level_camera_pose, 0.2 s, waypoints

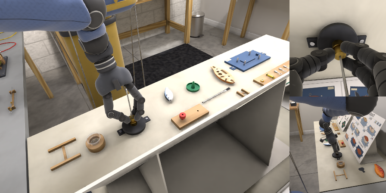R -91 432 393, 24 95 -21, 88 -12 45, 8, tips 0 -15 176, 15 14 177, -15 16 178. Base. Camera 484, -6 66 75, 100 10 0
R477608348524595479588488545008t500500500i500500500m500500500 B500500500

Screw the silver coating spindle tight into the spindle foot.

R477608348518595473597488522000t500521490i500485493m500482492
